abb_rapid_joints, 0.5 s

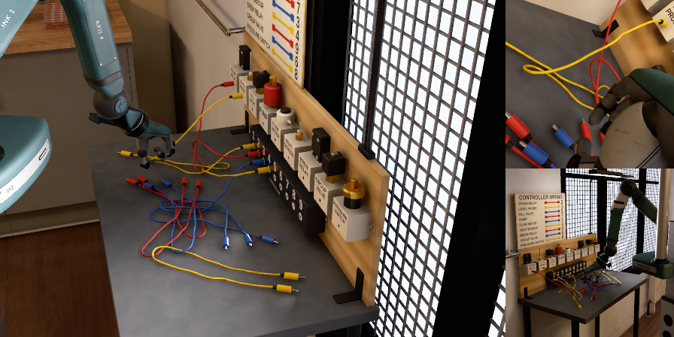R joints -53 36 136 -29 -5, 309 356 66, 6 -2 -100, 53 85 1, 10, tips 18 29 106, 17 65 108, 7 44 74. Torso joints 732. Base. Camera 722 -908 808, -12 86 -50, 99 14 0
MoveAbsJ [-53.4,35.8,135.7,-29.3,-5.4], vmax, fine, tool0;
g_MoveTo 10.1;
Set_thumb [18.0,29.2,106.4];
Set_index [17.5,64.9,107.9];
Set_middle [6.7,43.6,73.8];
Set_torso [731.8];
Set_base [0.0,0.0,0.0];

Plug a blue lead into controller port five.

MoveAbsJ [-52.0,45.6,137.7,-42.3,3.2], vmax, fine, tool0;
g_MoveTo 10.4;
Set_thumb [18.1,28.7,106.0];
Set_index [17.4,64.7,107.9];
Set_middle [6.6,43.9,73.5];
